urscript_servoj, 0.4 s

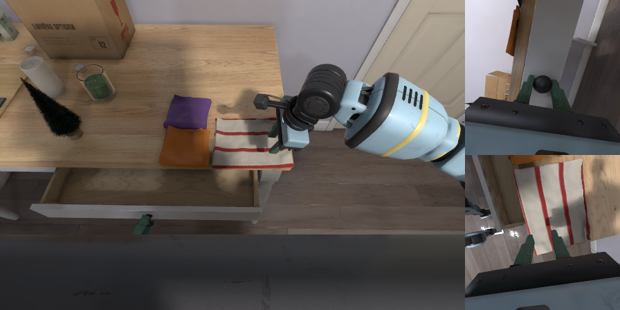R joints 82 35 -71 105 63 -80 -27, 499 -106 857, 16 24 -96, 99 0 17, 35. L joints 39 47 -99 89 -89 -75 51, 344 245 676, 97 -25 -4, -4 0 -100, 34. Torso joints 439. Base. Head 0 58. Camera 165 0 1335, 52 0 -85, 0 -100 0
servoj([1.4308, 0.6090, -1.2319, 1.8305, 1.1056, -1.3983, -0.4701]) # right
rq_move(175) # right
servoj([0.6854, 0.8254, -1.7261, 1.5534, -1.5460, -1.3168, 0.8869]) # left
rq_move(177) # left
set_torso([0.439])
set_base([0.000, 0.000, 0.0000])
set_head([-0.0008, 1.0179])

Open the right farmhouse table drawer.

servoj([0.6404, 0.8363, -1.7377, 1.5719, -1.5756, -1.3561, 0.8778]) # left
rq_move(255) # left
set_base([0.000, 0.000, 0.0002])
